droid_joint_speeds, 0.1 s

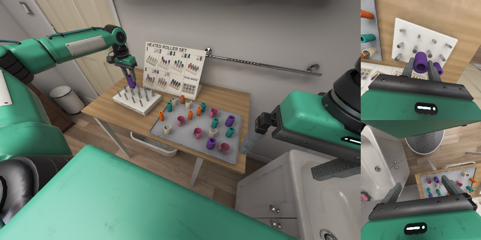R joints 118 34 -69 136 -47 96 -71, 269 -104 347, 0 1 -100, 0 100 1, 110. L joints 114 68 -115 86 99 -88 16, 592 530 176, 0 -1 -100, 0 100 -1, 37. Torso joints 612. Camera 125 31 558, 59 24 -77, 38 -92 0

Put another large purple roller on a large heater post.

[0.00, 0.01, 0.00, 0.01, 0.00, 0.00, 0.00, 0.00, -0.12, 0.03, 0.01, -0.22, -0.03, 0.07, -0.24, 0.71, 0.000]
